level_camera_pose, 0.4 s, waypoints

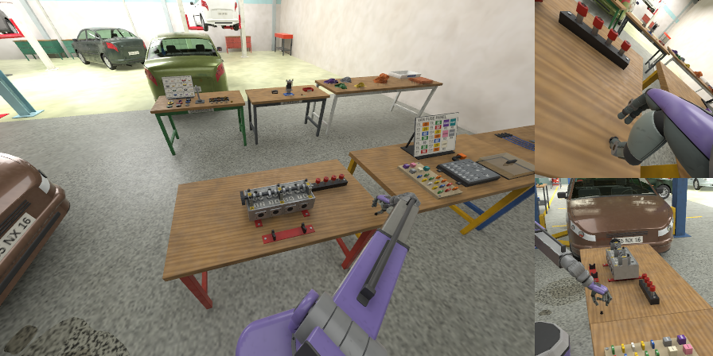R 656 851 677, -1 100 1, -8 -1 100, 36, tips 15 22 122, 24 73 123, 6 73 123, -8 31 78, -18 32 70. Base. Camera 905, 0 67 75, 100 0 0
R664713419499600501492499600036t500500500i500500500m500500500r500500500l500500500 B500500500

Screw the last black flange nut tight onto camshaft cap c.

R668715418500600501490499600036l500500501
